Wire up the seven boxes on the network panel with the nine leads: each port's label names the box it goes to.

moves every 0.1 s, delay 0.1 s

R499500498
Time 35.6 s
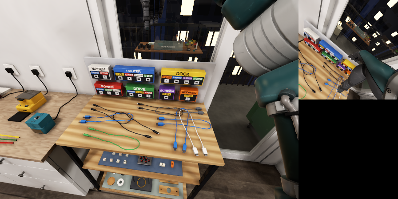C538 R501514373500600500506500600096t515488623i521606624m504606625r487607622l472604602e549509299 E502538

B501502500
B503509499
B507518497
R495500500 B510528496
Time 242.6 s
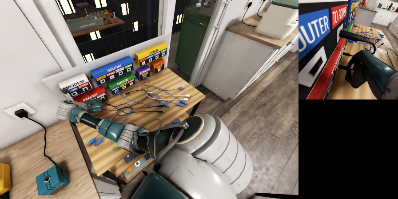C551 R419656363478590537586500551000t514538607i519553608m507544564r490543557l478541551e481622298 E448552

R492497506t505518488i504482488m500501499
R494497504t505516490i504483489
R495497502t505515491i503484490
R497497500t505514491i503485491
R498497498t505514492i503486491
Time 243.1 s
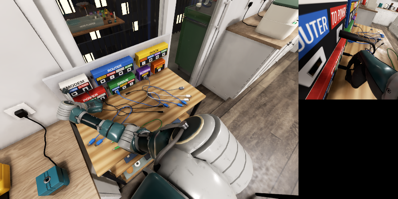C551 R420655362478590537586500551000t515538607i519553608m507545563r490543556l478541551e483623297 E448552

R500497496t505513492
Rt504513492i503487491
R500498496
hold
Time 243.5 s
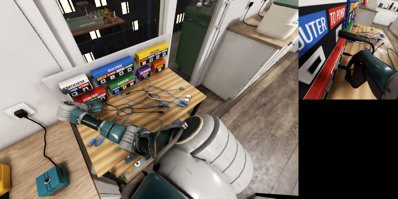C551 R420655361477590537586500552000t515538607i519553609m507545563r490543556l478541551e485624295 E448552

Ri503487492
Rt504512493
hold
R501499498
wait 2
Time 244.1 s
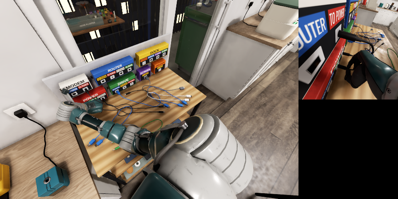C551 R420655361477590537585500552000t516537607i519553609m507545563r490543556l478541551e485624295 E448552

R500499498
Rt503513492
R501498497t503509494i502493494m500500502r500500501l501500501
Rt502500498i500504497m500500504r500497503l501498503
R501498496t501492500i498512499m500500508r500497507l501498507
R501499497t500489501i497513499m500498509r500499508l500499504
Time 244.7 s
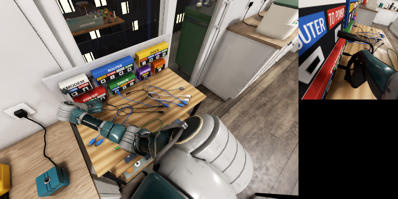C551 R420655360477590537585500552000t517538606i520555607m507545566r490541558l479540553e485624295 E448552

Ri498509501l500500502
Rt500497499l500500502
Rr500500501
Rm500500501
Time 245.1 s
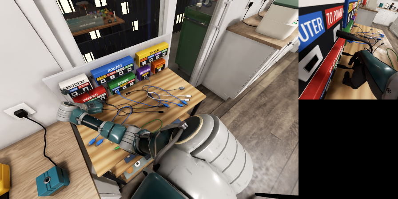C551 R420655360477590537585500552013t517528607i517566608m507543574r490541565l478539557e485624295 E448552

Rl501500501
R500498499
hold
R501497498
R505494493
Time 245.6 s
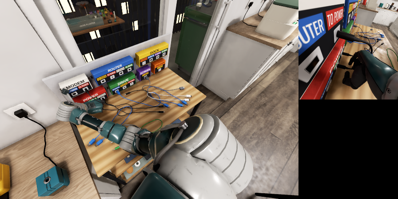C551 R420655360477590537585500552012t517528606i517566608m507543574r490540566l479539559e485624295 E448552

R510490486
R518486478500499500500
R527484473
R537484474500496500500
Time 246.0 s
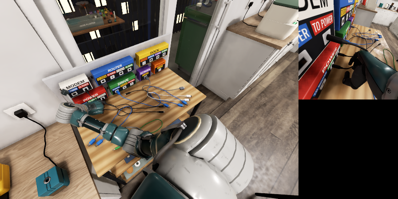C551 R425651355477590537585500553012t517528606i517566608m507543574r490540566l479539559e489627293 E448552

R544486478500493499500e544516497
R549488487499492499500e550513502
R551490498499491499500e552509505
R550493510499491499500e550506501
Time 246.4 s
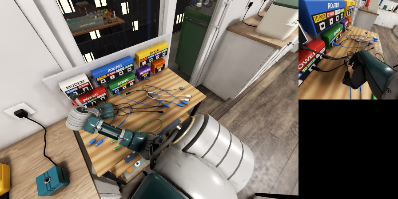C551 R442644346474590534580501560012t517528606i517566608m507543574r490540566l479539559e507634290 E448552

R548495519499491499500e541505490
R544497528500491499500e534504489
R539499534500492499500e534499501
R534501540500492499500e534493514
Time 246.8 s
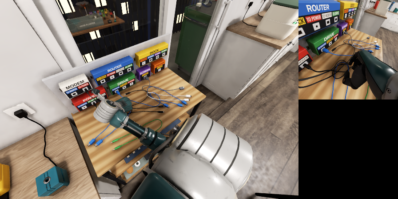C551 R465642355470591528570501572012t517528606i517566608m507543574r490540566l479539559e529636289 E448552

R530503544500491500500e531490519
R524506547500491500500e525489520
R518508548500491499500e517488522
R511510549500491499500e511487524
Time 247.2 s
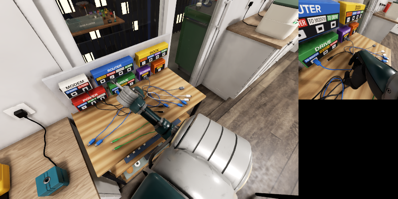C551 R477644375467592523559501580012t517528606i517566608m507543574r490540566l479539559e540631297 E448552

R506513549500492500500e505487525
R501518547500492500500
R497523542500492499500
R494524532500493499500
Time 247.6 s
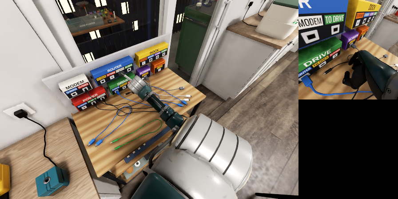C551 R480650393466592518550501587012t517528606i517566608m507543574r490540566l479539559e541627305 E448552

R493524523500495500500
R494521513
R495517505
R497512500
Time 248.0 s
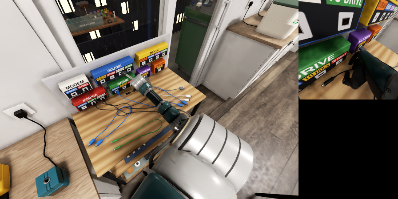C551 R478660405465593515543501590012t517528606i517566608m507543574r490540566l479539559e537625310 E448552

R498508499
hold
R500501499
hold
